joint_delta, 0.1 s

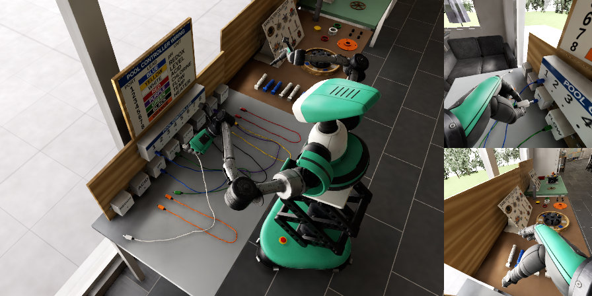R joints 149 86 -111 133 -128 103 -42, 494 -399 264, 70 1 -71, 0 -100 0, 96, tips 15 -12 123, 21 106 124, 4 106 125, -13 107 122, -28 104 102. L joints 134 59 -106 115 -121 107 -31, 568 317 234, 58 3 -81, 3 -100 -2, 3, tips 16 -33 124, 16 -58 125, 7 -45 63, -10 -43 56, -22 -41 51. Torso joints 161. Base. Camera -14 975 1353, 32 -52 -79, -85 -53 0

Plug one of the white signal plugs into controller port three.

R501500501500501501499500t500500500i500500500m500500500r500500500l500500500 L470446488449493472523497t501491497i501508497m500500501r500500500l501500500 B500500500
